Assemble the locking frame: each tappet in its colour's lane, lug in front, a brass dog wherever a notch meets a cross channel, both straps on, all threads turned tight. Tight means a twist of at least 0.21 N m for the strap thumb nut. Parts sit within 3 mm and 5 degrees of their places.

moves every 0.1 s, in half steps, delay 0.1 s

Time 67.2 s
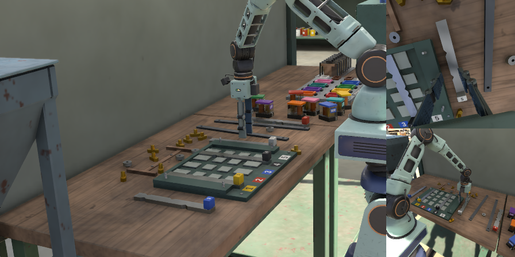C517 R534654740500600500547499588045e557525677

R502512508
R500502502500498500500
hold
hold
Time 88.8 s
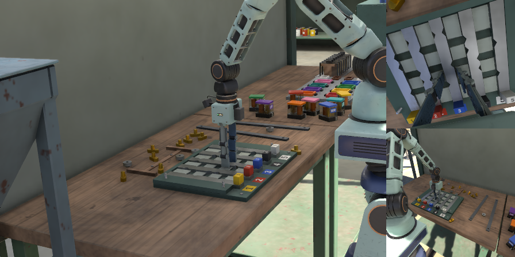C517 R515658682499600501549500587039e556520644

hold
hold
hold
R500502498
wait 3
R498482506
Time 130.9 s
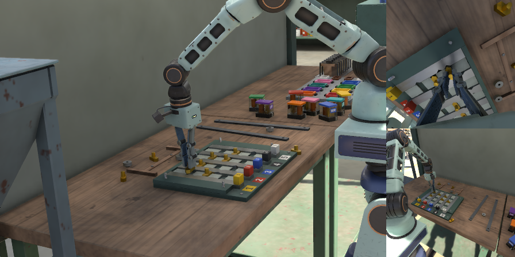C517 R484654668505599511429497570012e546531640

R502504502488500507500
R502508504483500511500
R500512504486500509500
R500512502494500502510
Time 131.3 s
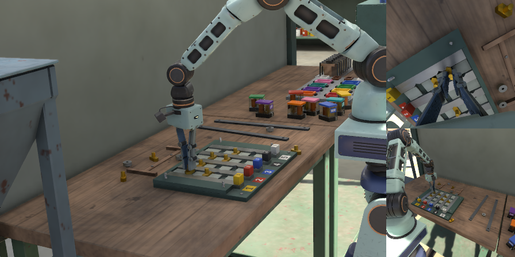C517 R484656668501600503429499570012e547529645

R500508500
R500504500
hold
hold
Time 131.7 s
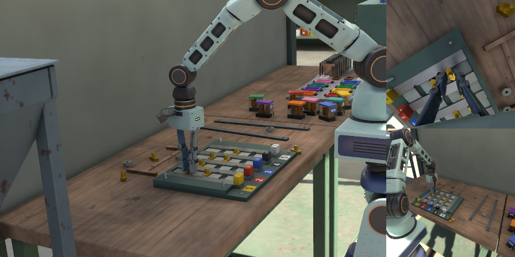C517 R484658668500600500429500570022e547530647

hold
R500482500
R496466500500502500500
R470462504498516502500
R442468509496532504508
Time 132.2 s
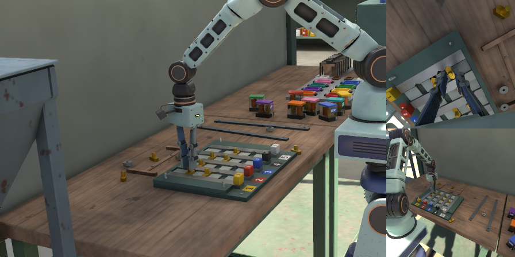C517 R484654669500600500429500570022e548528647

R425482512494552508500e476530495
R419494513493570512500e471538492
R416500511495576514500
R417500513497578514500
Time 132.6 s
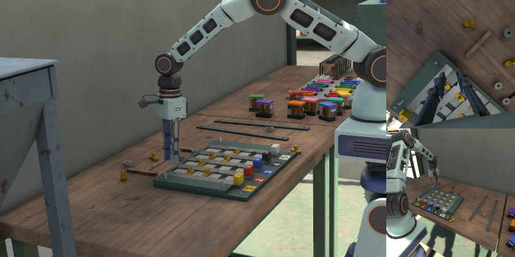C517 R468649671493600498460500592030e544534646

R417500513499578516500
R417500513501578516500
R417502513503578516500
R417504513505576516500
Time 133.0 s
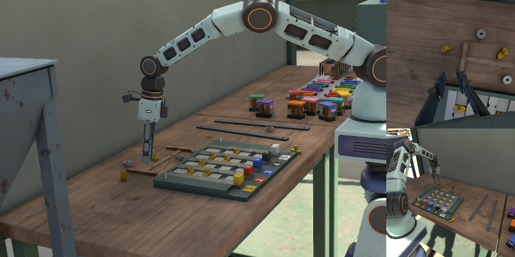C517 R450649674483598504519499598030e537545643

R425512512507564514500
R441518511507546510500
R464524508504526506500
R486524505
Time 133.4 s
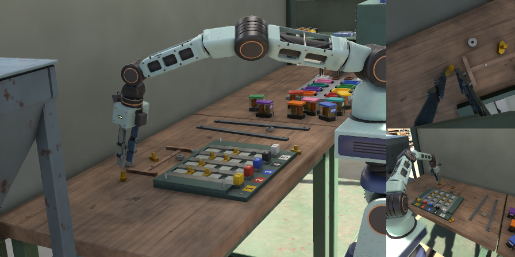C517 R434651676479596517562499579030e531563641

R496514502500502502500
hold
hold
hold
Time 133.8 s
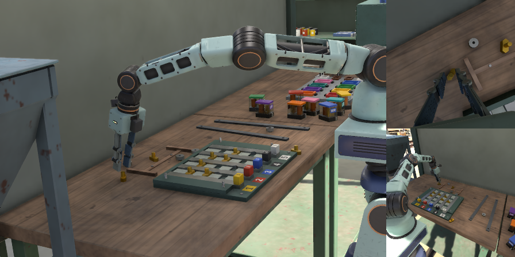C517 R432655677479596519565500576030e530567642

R500512498
R502526498500500500491
R502526498
R500520500
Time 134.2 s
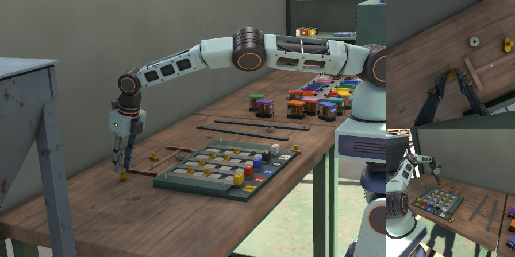C517 R432657677479596519565500576028e529568641

R500510500
hold
hold
R500500500500500500479
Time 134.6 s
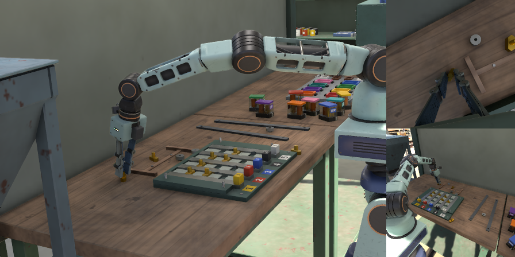C517 R432660677479596519565500576021e529570641

hold
R500500500
hold
hold
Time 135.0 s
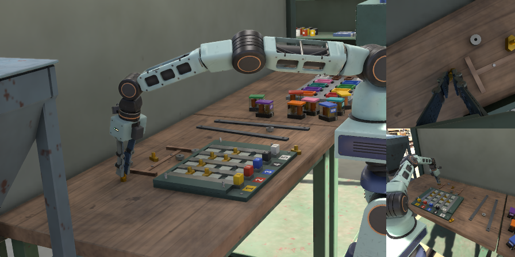C517 R432660677479596519565500576012e529570641

hold
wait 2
R500480500
R504460500
R522444493500502500500e516446473
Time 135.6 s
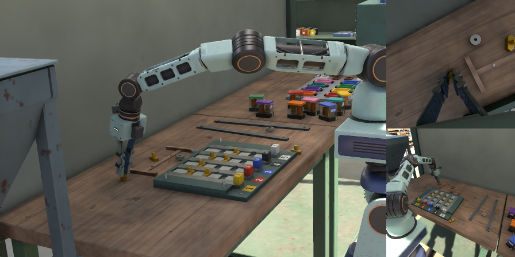C517 R432659677479596519565500576012e529569641

R547442485500506500500e527424448
R577458475504514500500
R602482470506524498500
R612496465506528498500
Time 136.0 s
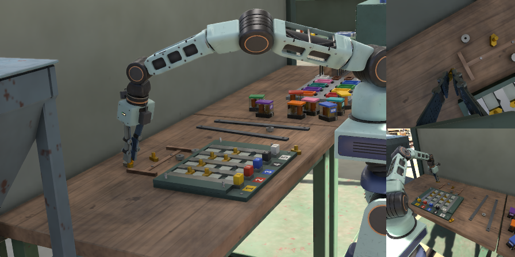C517 R442648674479596520569500573012e535553631

R614500465506530498500
R616502467506530496500
R614502467506530496500
R612500467506530496500e558478428
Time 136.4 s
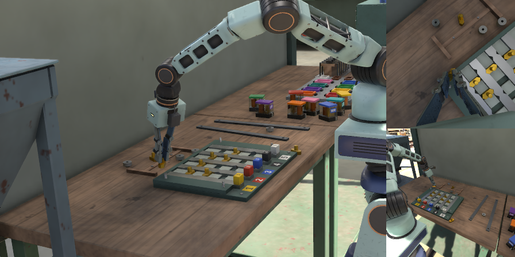C517 R467647666484595528583498556012e549539614

R612500467506530496500e560484430
R610500467506530496500e560488436
R602502470506526496500
R587508475504520496500
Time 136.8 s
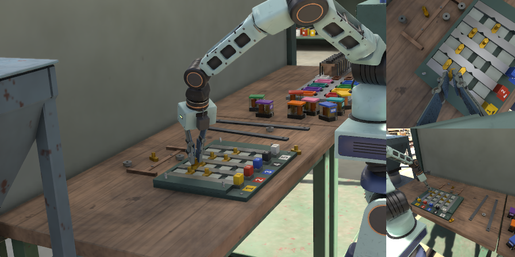C517 R492647659492594534593495537012e562534599

R569512480502514496500
R541518488502508498500
R518522495
R504516498
